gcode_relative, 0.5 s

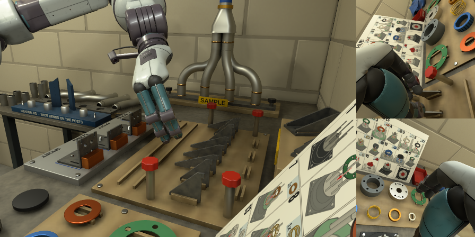R 774 -61 322, 0 0 -100, 100 -1 0, 119, tips 21 -14 152, 30 130 154, 6 130 155. L 829 350 110, 39 13 -91, -66 73 -17, 14, tips 22 -41 153, 30 -75 155, 6 -75 155. Base. Camera 1164 31 295, -66 68 -33, 71 70 2

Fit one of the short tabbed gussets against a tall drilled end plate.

T2 G91 G1 X59.3 Y-23.7 Z-5.8 A6.5 B-1.0 C-17.5 S14.4
